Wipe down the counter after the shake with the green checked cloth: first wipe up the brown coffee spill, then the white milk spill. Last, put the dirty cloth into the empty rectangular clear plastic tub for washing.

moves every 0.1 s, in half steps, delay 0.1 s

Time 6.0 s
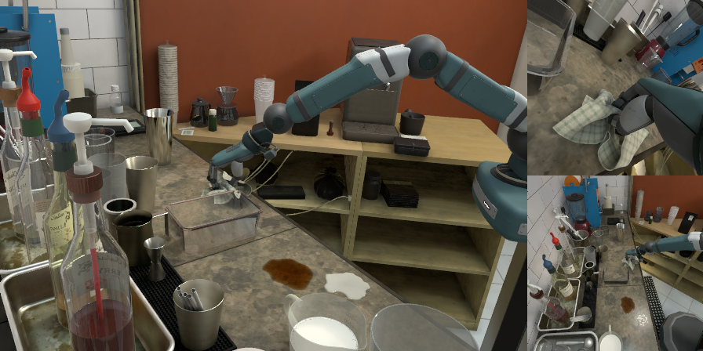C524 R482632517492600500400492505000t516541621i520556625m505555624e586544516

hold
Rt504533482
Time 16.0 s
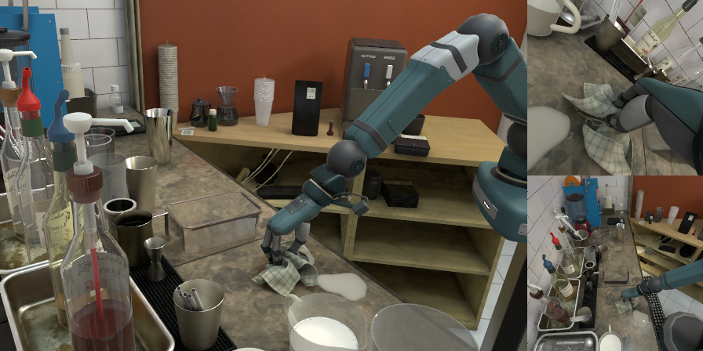C524 R519632444493600498408493461000t518540623i521556626m504553625e603528487

R501460550
R496436533
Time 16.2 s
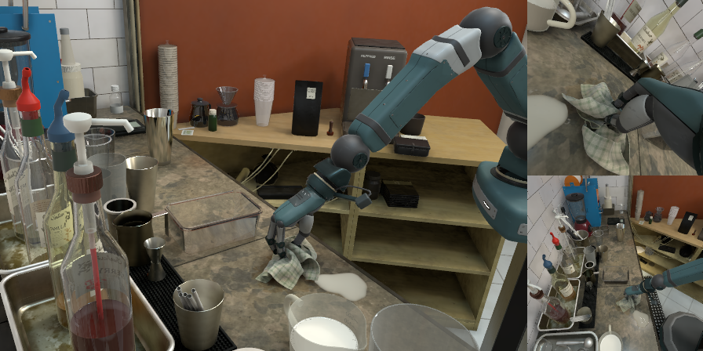C524 R520628448493600498407493463000t518540623i521556626m504553625e605525490

R497414519t503537479
R500402512498498499500
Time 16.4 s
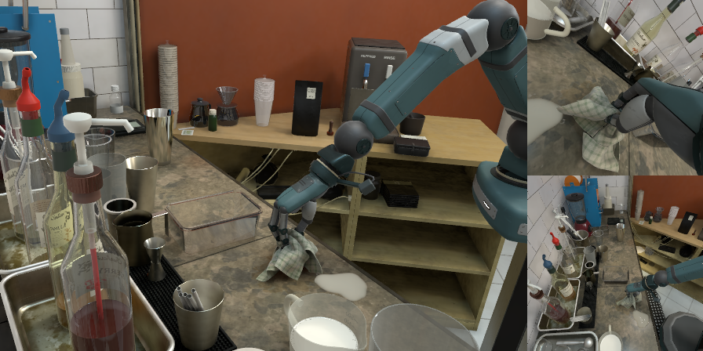C524 R521620448493600498407493463000t518540623i521556626m504553625e609521491

R508396505498494499500
R522404499498492499500m501487493
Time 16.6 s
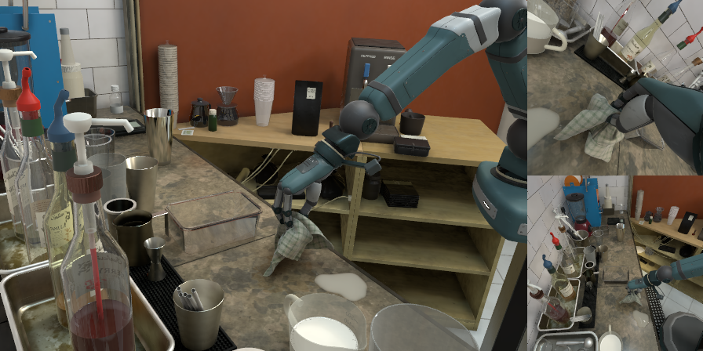C524 R523608447493600498408493462000t518540623i521556626m504553625e615516493

R544428490499490497500i497469484
R566456482499486497500
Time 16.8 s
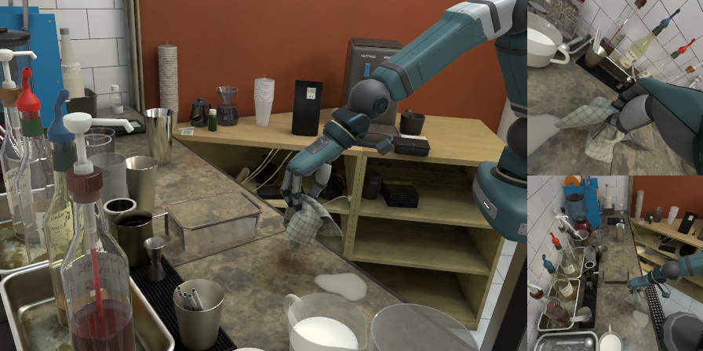C524 R528600444493600498409493459000t518541623i521556626m502551624e621512494

R576480477498484499500t503537479
R575496479498484499500i497468484
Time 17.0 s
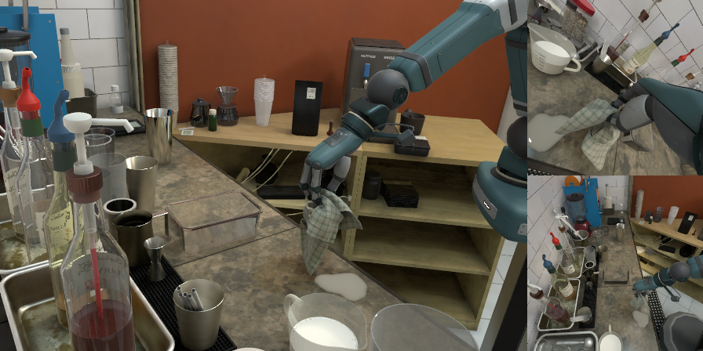C524 R538597440493600497411492455000t518542623i522556627m503547622e628509495

R558502487499486497500i497468483
R538504496499488497500t503537478i497467483
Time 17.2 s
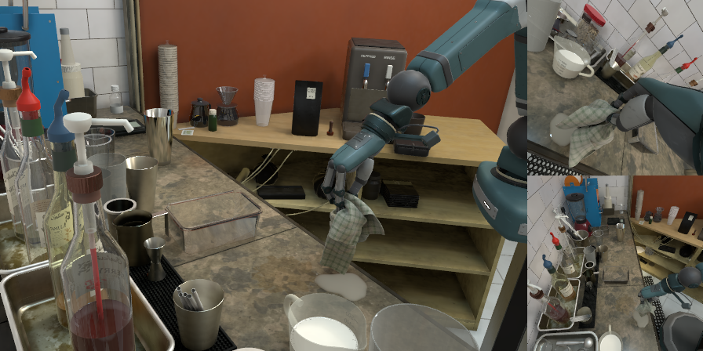C524 R546597436493600497414492450000t518542623i521556627m503547622e632507496

R512504507i497467483m502493496
R493502515
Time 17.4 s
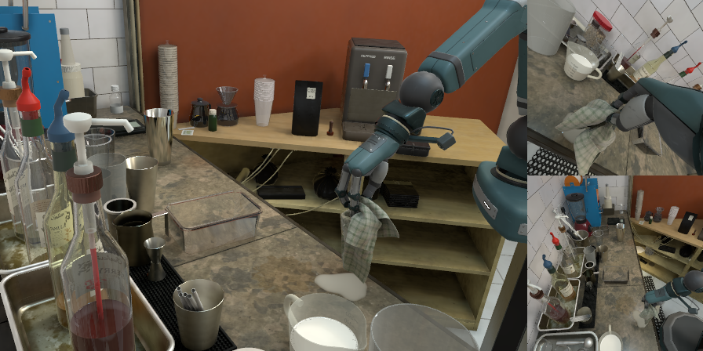C524 R550597435493600497415493448000t518542623i521556627m503547622e634506496

hold
Rt503538478m502492496
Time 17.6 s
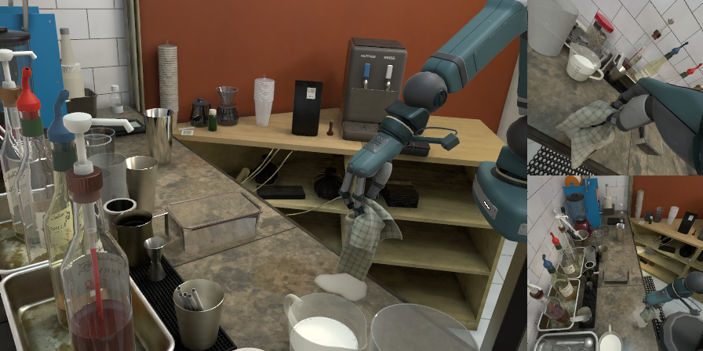C524 R550597434494600497415493448000t518542623i521556627m503546622e634506496

hold
hold
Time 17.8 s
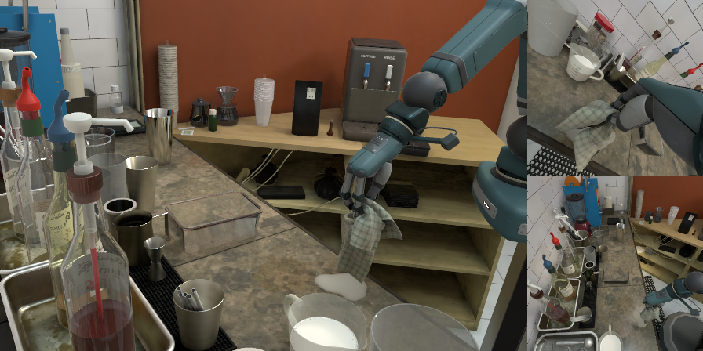C524 R550597434494600497415493448000t520541624i522556627m507548624e634506496

hold
hold
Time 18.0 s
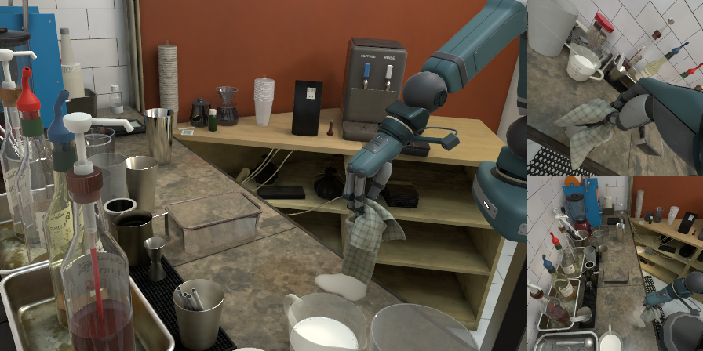C524 R550597434494600497415493448000t521541624i522556627m507548624e634506496

hold
hold
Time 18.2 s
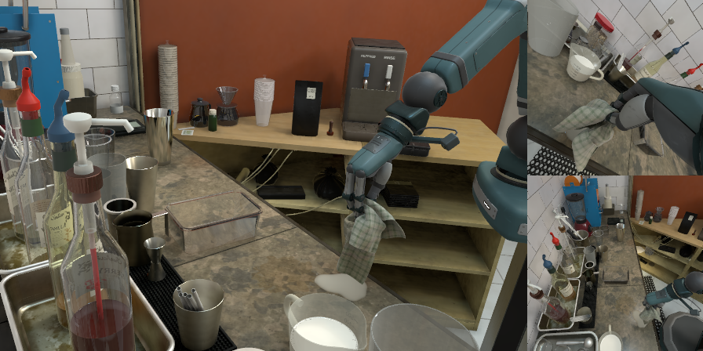C524 R550597434494600497415493448000t521541624i522556627m507548624e634506496

hold
hold
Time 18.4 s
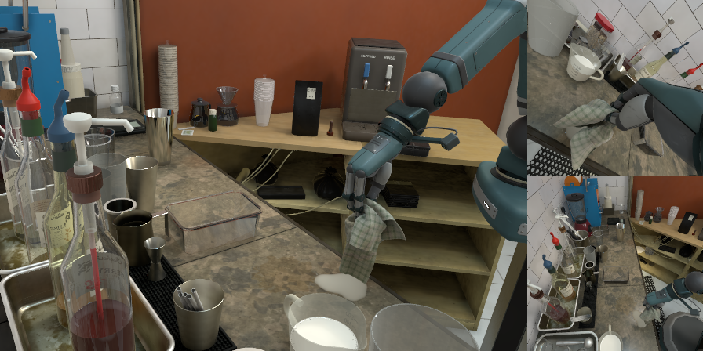C524 R550597434494600497415493448000t521541624i522556627m507548624e634506496

hold
hold
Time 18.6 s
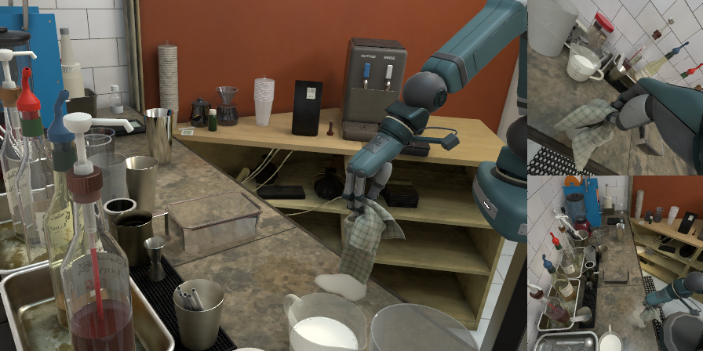C524 R550597434494600497415493448000t521541624i522556627m507548624e634506496

hold
hold
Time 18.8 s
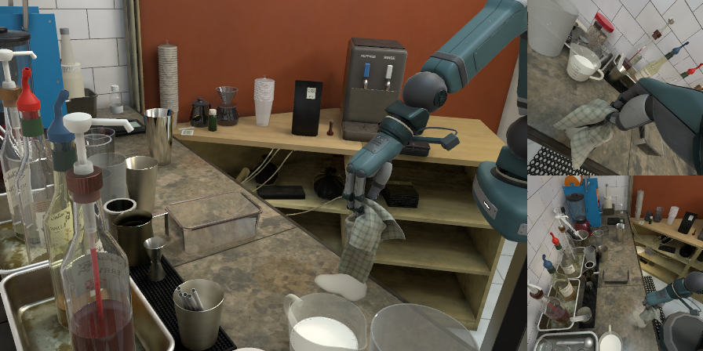C524 R550597434494600497415493448000t521541624i522556627m507548624e634506496

hold
hold
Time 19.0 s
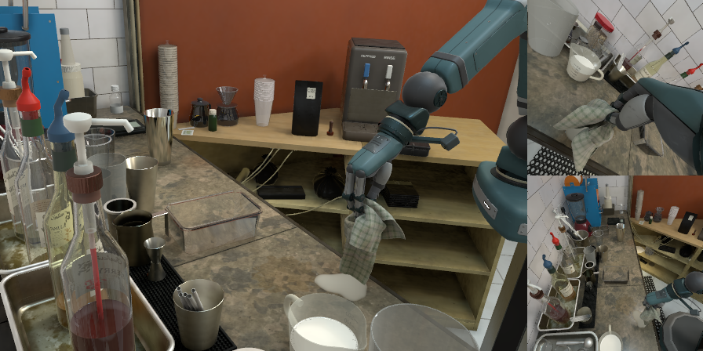C524 R550597434494600497415493448000t521541624i522556627m507548624e634506496

hold
hold
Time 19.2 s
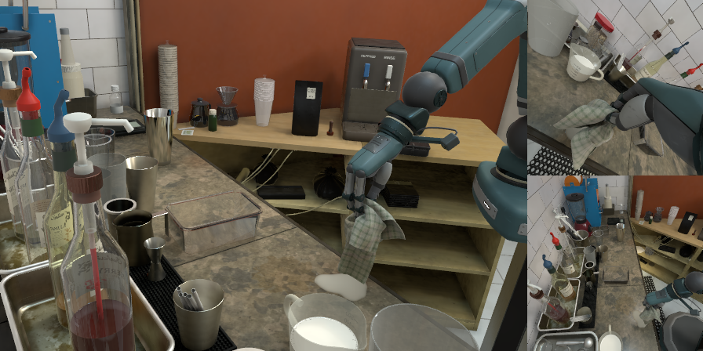C524 R550597434494600497415493448000t521541624i522556627m507548624e634506496

hold
hold
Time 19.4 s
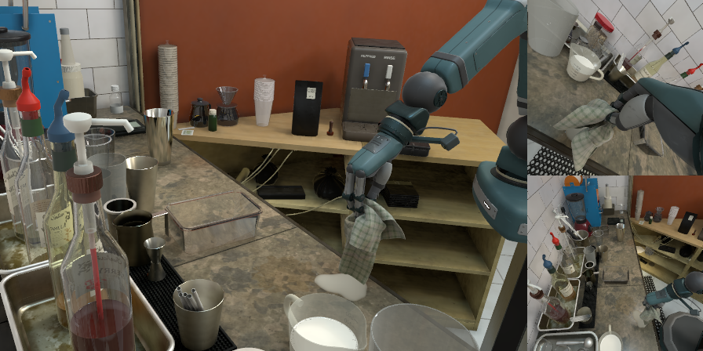C524 R550597434494600497415493448000t521541624i522556627m507548624e634506496

hold
R487526520498498499500
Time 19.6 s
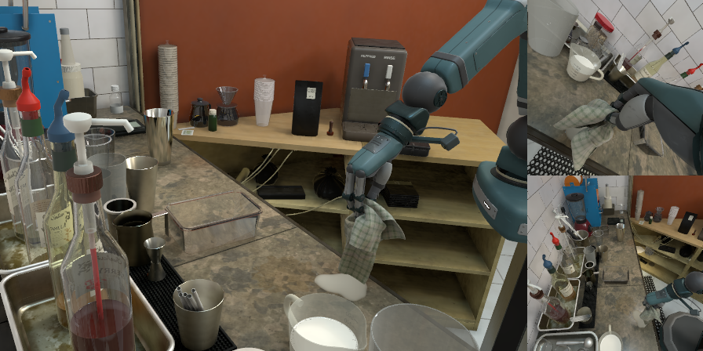C524 R550597434494600497415493448000t521541624i522556627m507548624e634506496

R493552519498496499500
R498576515498494499500
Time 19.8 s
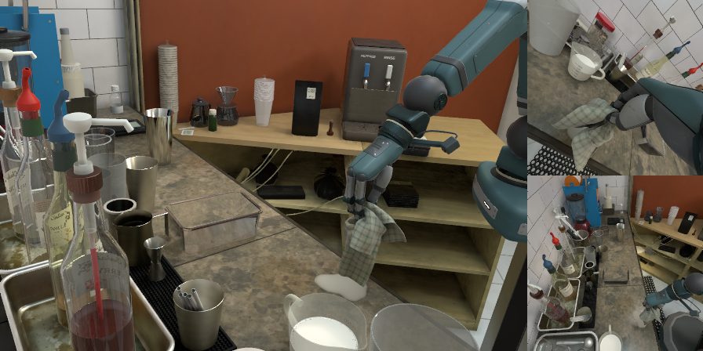C524 R551602434494600497415493448000t521541624i522556627m507548624e633507495

R500584514
R505590515499494497500
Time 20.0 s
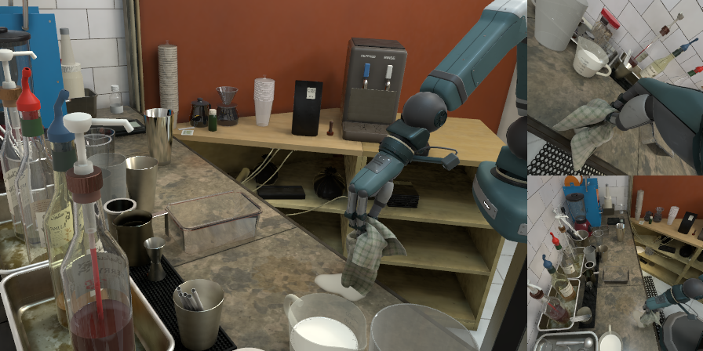C524 R553611433494600497416493447000t521541624i522556627m507548624e630508492

R503588514498494499500
R495580516
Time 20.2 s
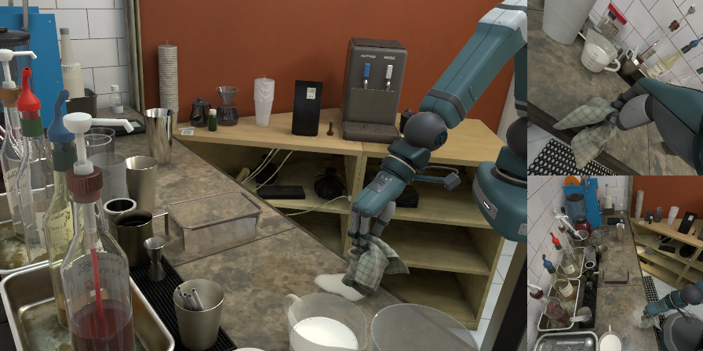C524 R555620432494600497417493445000t521541624i522556627m507548624e627511489

R487572518
R476558520
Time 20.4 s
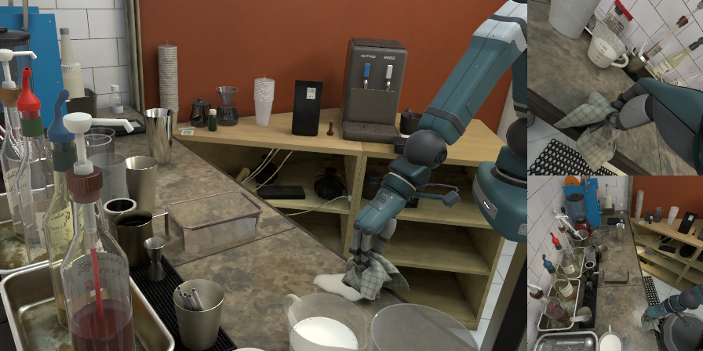C524 R556627432494600497417493445000t521541624i522556627m507548624e623513487

R465546523499500497500
R442526525498504499500
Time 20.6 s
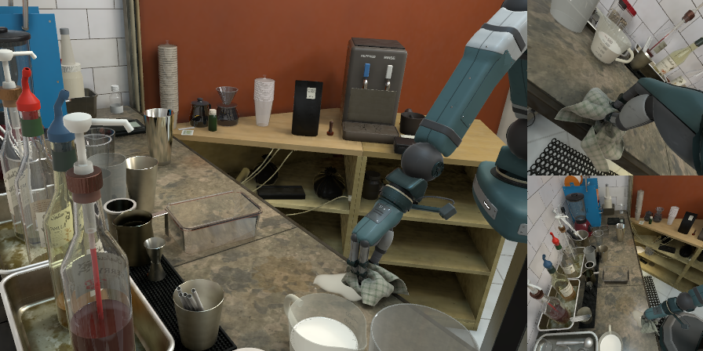C524 R555632432494600497417493445000t521541624i522556627m507548624e620516485

R424512527498506499500
R411512529498506499500
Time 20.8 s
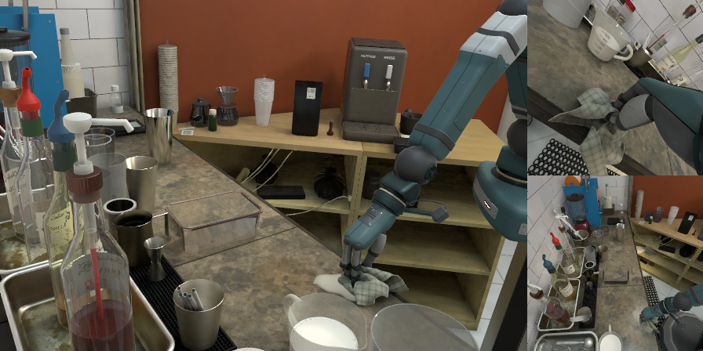C524 R549632432494600497415493447000t521541624i522556627m507548624e617518484

R406510528499506497500
R407510531498508499500
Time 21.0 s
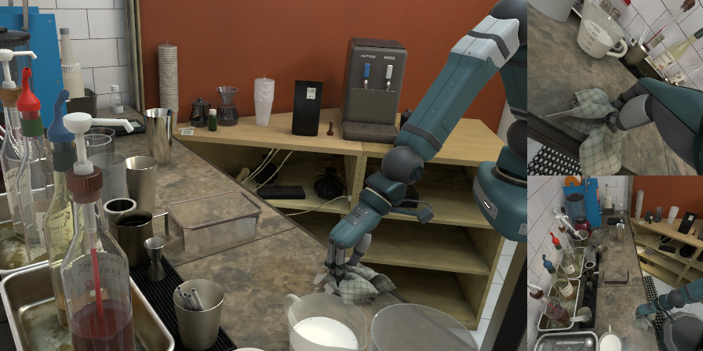C524 R542632433494600497414493450000t521541624i522556627m507548624e613520484

R412510527498506499500
R433510505498500499500
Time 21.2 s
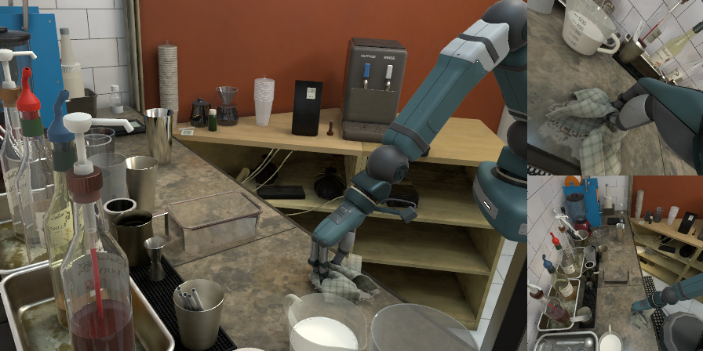C524 R535632434494600497412493452000t521541624i522556627m507548624e610523484

R458510481498494499500
R493508467498488499500
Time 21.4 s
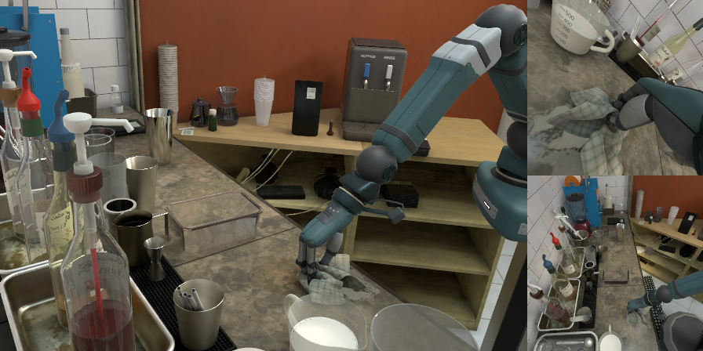C524 R531632430494600497413493451000t521541624i522556627m507548624e608525482

R517510466498486499500
R536510473498486499500
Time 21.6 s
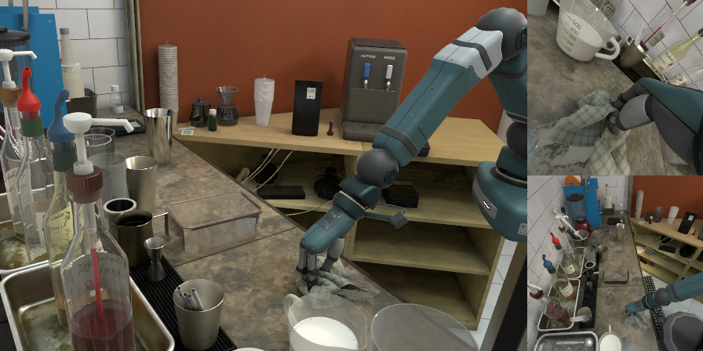C524 R534632425494600497415493448000t521541624i522556627m507548624e609526480

R544510478499486497500
R548510488499486497500
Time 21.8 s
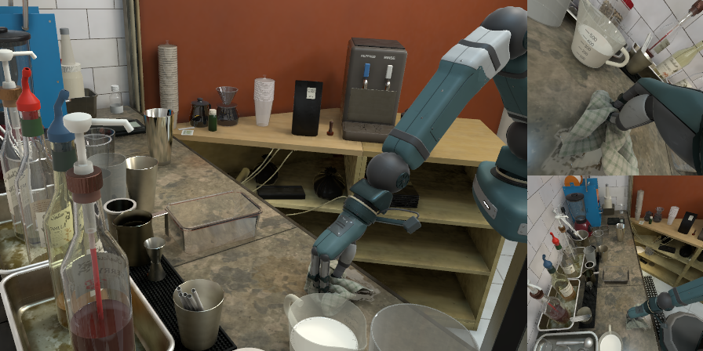C524 R540632421494600497417493444000t521541624i522556627m507548624e612524479

R551510501499488497500
R551510525499492497500
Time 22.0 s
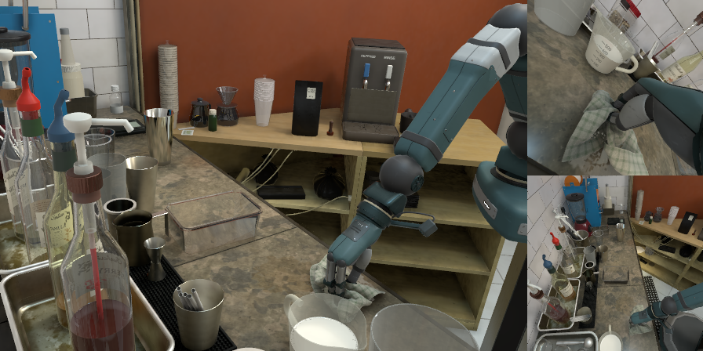C524 R547632418493600496419493441000t521542624i522556627m507548624e615522478

R547510546
R531508567499500497500
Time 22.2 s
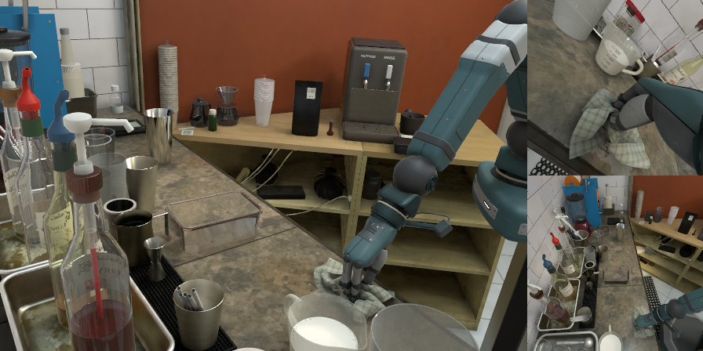C524 R553632420493600496420492440000t521542624i522557627m507548624e618519479

R513508581499504497500
R485510587499508497500
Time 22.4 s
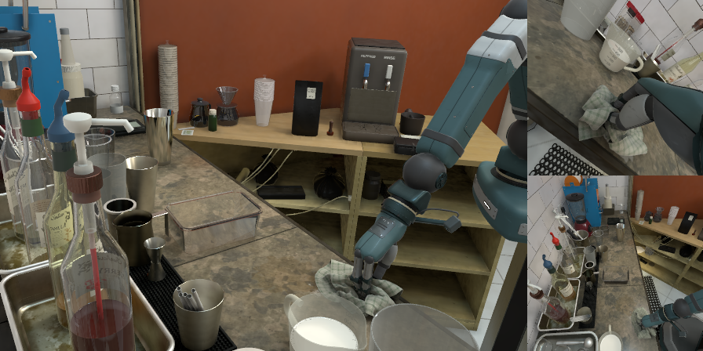C524 R557632426493600496419492442000t521542624i522557627m507548624e620517482

R462508587499512497500
R447508585499514497500
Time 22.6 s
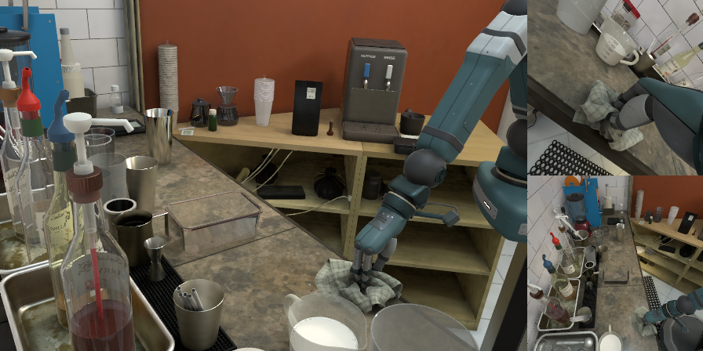C524 R555632432493600496417492445000t521542624i522556627m507548624e620516485

R438508579499514497500
R428508566499512497500
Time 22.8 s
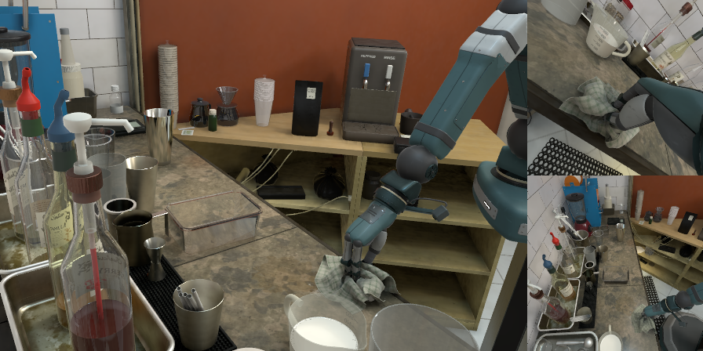C524 R551632438493600496414492450000t521542624i522556627m507548624e618516487

R420508549499510497500
R415508529
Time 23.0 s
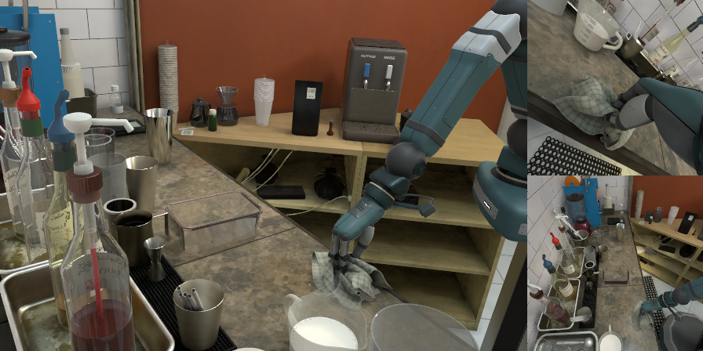C524 R545632441494600497412493453000t521541624i522556627m507548624e615518487

R414508512500502500500
R420508492500498500500
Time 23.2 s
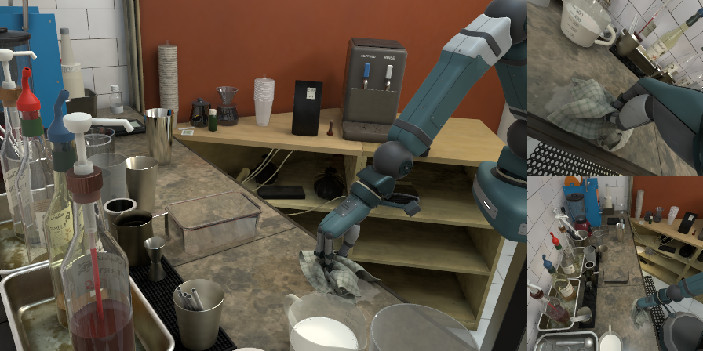C524 R538632440494600497411493455000t521541624i522556627m507548624e612520487

R437508477498496499500
R473508469498492499500
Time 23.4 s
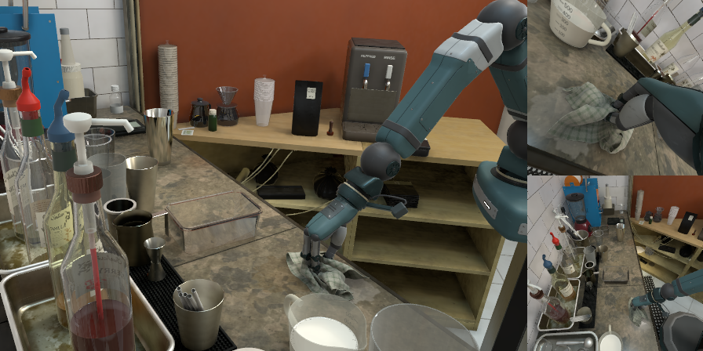C524 R533632436494600497412493454000t521541624i522556627m507548624e609523485

R509508470498488499500
R533508474498486499500
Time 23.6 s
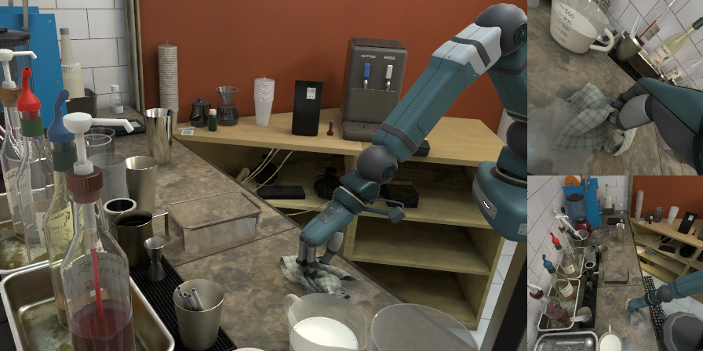C524 R534632431494600497413493451000t521541624i522556627m507548624e610524483

R543508480498486499500
R550508489498486499500
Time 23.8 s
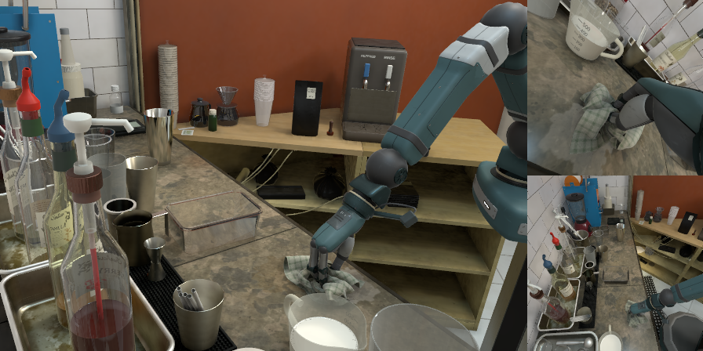C524 R540632427493600497415493447000t521542624i522556627m507548624e612523481

R550508503499488497500
R545508531
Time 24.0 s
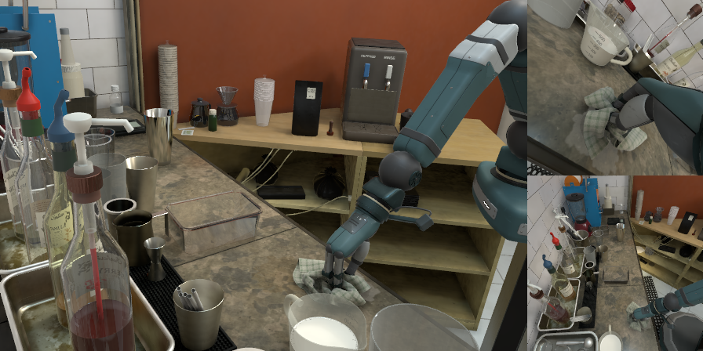C524 R547632425493600497418492444000t521542624i522556627m507548624e615520481

R530508557499500497500
R501508574498506496500
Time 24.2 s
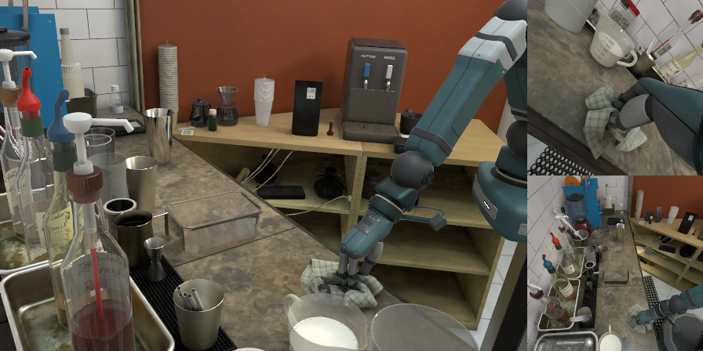C524 R552632428493600497418492444000t521542624i522556627m507548624e618518483

R468508577499510497500
R437508562499510497500
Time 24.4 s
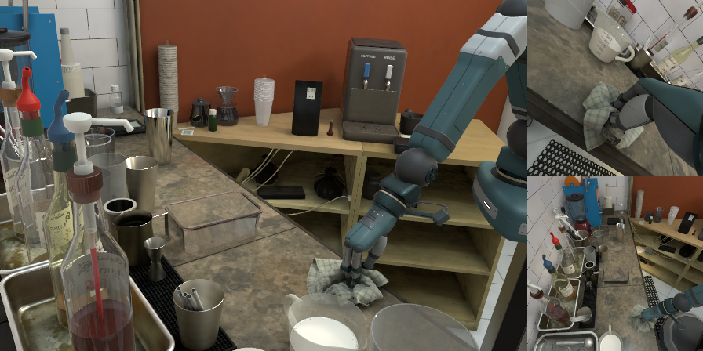C524 R551632433493600497415493447000t521542624i522556627m507548624e618517485

R419508541499508497500
R412508520
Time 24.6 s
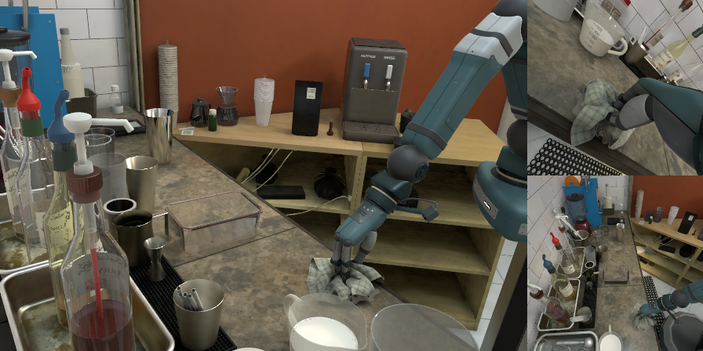C524 R545632436494600497414493450000t521541624i522556627m507548624e615519485

R416504506498502499500
R427490504
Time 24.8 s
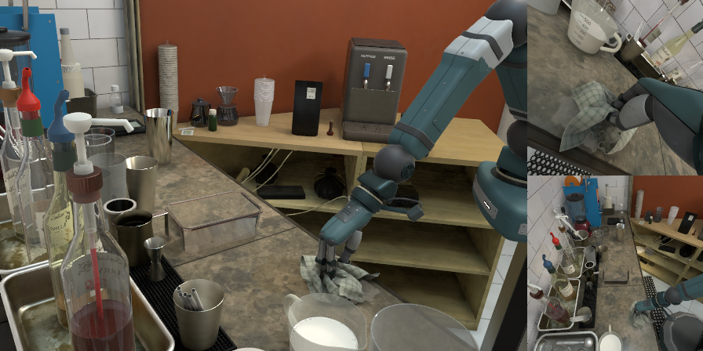C524 R538632434494600497413493451000t521541624i522556627m507548624e612521484

R440468505498500499500
R455440512
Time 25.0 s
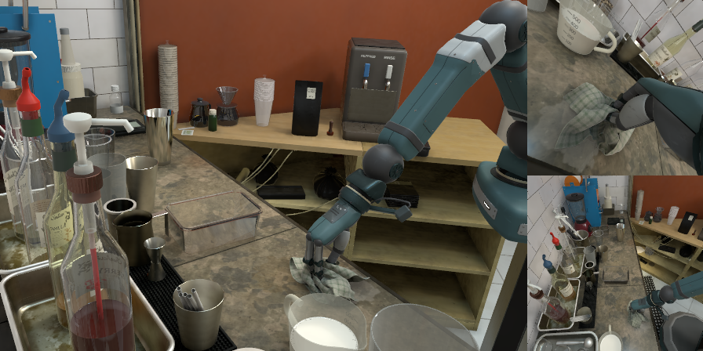C524 R534630433494600497413494452000t521541624i522556627m507548624e611522484

R467418519
R470402528498500499500
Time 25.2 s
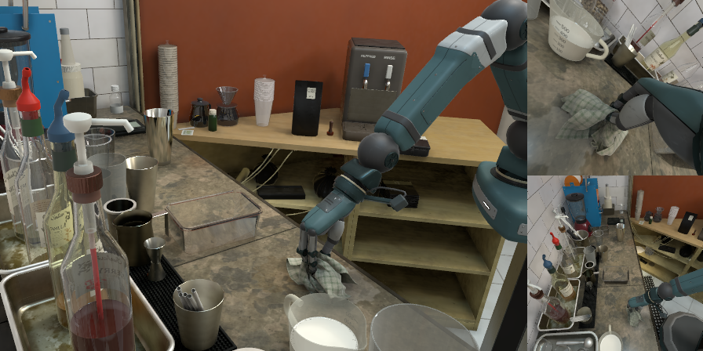C524 R532621433494600497412493452000t521541624i522556627m507548624e613520486

R467394534498502499500
R462392538498504499500
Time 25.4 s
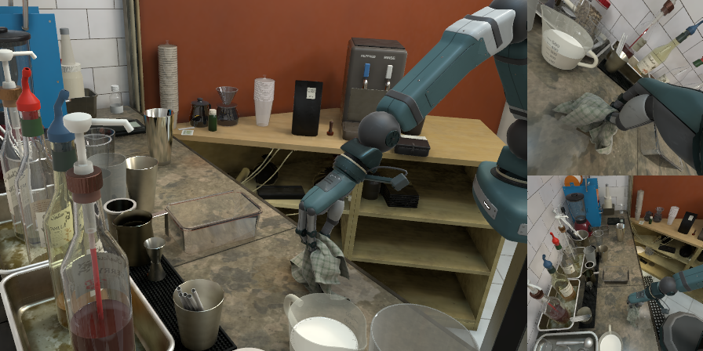C524 R530610434493600498412493453000t521541624i522556627m507548624e617516488

R456394541498504499500
R440406550498508499500
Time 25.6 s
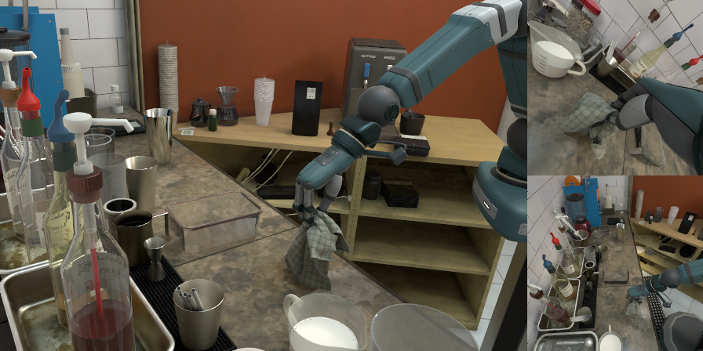C524 R527598436493600498411493455000t521541624i522556627m507548624e619514491

R424424561498510499500
R409450570498512499500
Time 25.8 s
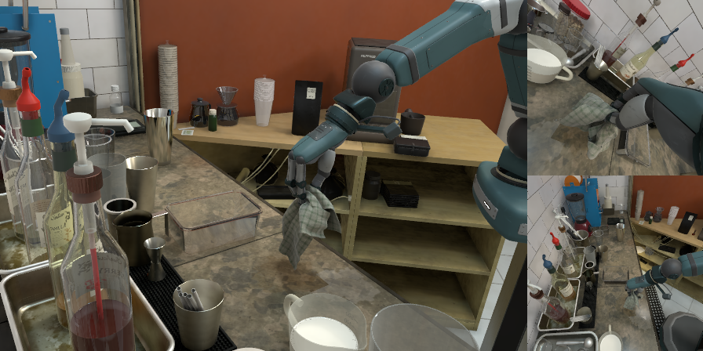C524 R521590440493600498409493459000t521541624i522556627m507548624e618514492

R399472574498514499500
R395490576498514499500
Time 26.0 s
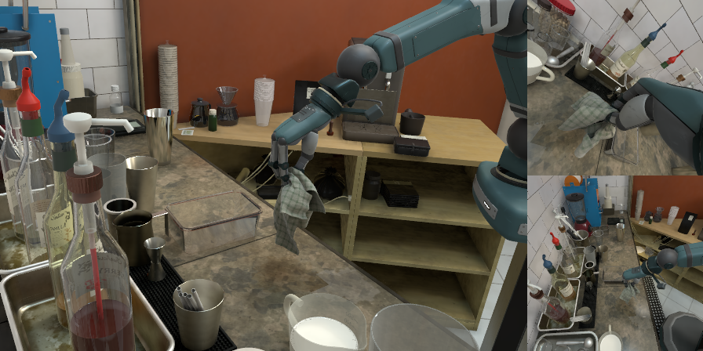C524 R512586445494600498407493464000t521541624i522556627m507548624e613517493

R394498578497512501500
R394502578499512502500
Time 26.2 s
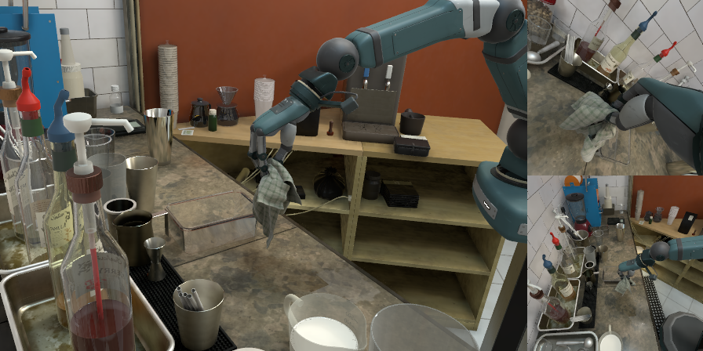C524 R503586452494600498405493469000t521541624i522556627m507548624e607521494

R394502578499512502500
R395502573497512501500
